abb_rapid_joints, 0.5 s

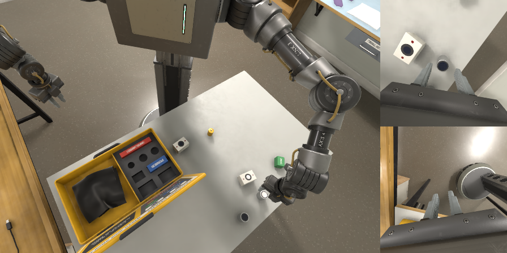R joints 95 71 -124 132 -66 -17 71, 319 -421 149, 0 0 -100, -97 25 0, 24. L joints 83 49 -121 65 -55 10 80, 536 523 72, 0 0 -100, 51 86 0, 54. Torso joints 847. Camera 720 153 875, -48 0 -88, -15 98 9
T_ROB_R: MoveAbsJ [95.2,71.3,-123.7,131.6,-66.3,-17.3,70.8], vmax, fine, tool0;
T_ROB_R: g_MoveTo 23.7;
T_ROB_L: MoveAbsJ [82.9,48.8,-121.0,65.3,-54.6,9.8,80.5], vmax, fine, tool0;
T_ROB_L: g_MoveTo 54.5;
Set_torso [847.2];

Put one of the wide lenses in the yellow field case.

T_ROB_R: MoveAbsJ [95.2,71.4,-123.7,131.6,-66.3,-17.3,70.8], vmax, fine, tool0;
T_ROB_L: MoveAbsJ [77.5,46.2,-120.5,59.9,-51.0,10.5,79.4], vmax, fine, tool0;
